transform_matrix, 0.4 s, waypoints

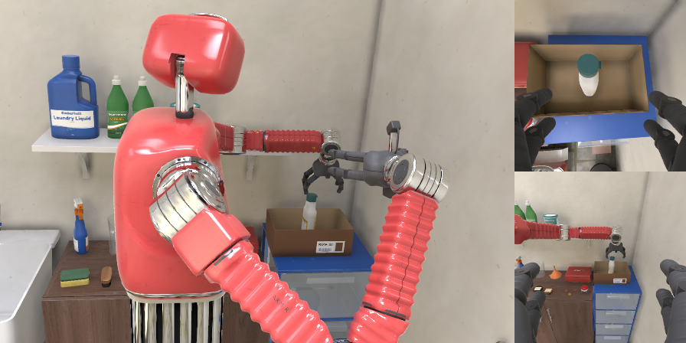R 394 -57 618, 0 98 -20, 100 1 4, 126, tips 18 -74 147, 18 74 147, -18 74 147, -18 -74 147. L 512 616 284, 9 47 -88, 100 -7 7, 104, tips 18 60 146, 18 -60 147, -18 -60 147, -18 60 147. Camera 16 -980 933, 15 93 -34, 99 -13 6
right matrix: -0.040 0.999 0.000 0.394 0.205 0.008 0.979 -0.057 0.978 0.039 -0.205 0.618; gripper: 0.126; thumb: 0.018 -0.074 0.147; index: 0.018 0.074 0.147; middle: -0.018 0.074 0.147; ring: -0.018 -0.074 0.147
left matrix: 0.025 0.995 0.095 0.512 0.883 -0.067 0.465 0.616 0.469 0.072 -0.880 0.284; gripper: 0.104; thumb: 0.018 0.060 0.146; index: 0.018 -0.060 0.147; middle: -0.018 -0.060 0.147; ring: -0.018 0.060 0.147

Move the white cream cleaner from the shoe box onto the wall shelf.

right matrix: -0.040 0.999 -0.001 0.394 0.204 0.009 0.979 -0.057 0.978 0.039 -0.204 0.618
left matrix: -0.001 1.000 0.001 0.499 0.813 0.000 0.582 0.634 0.582 0.002 -0.813 0.242; gripper: 0.105; index: 0.018 -0.061 0.147; middle: -0.018 -0.061 0.147; ring: -0.018 0.061 0.147
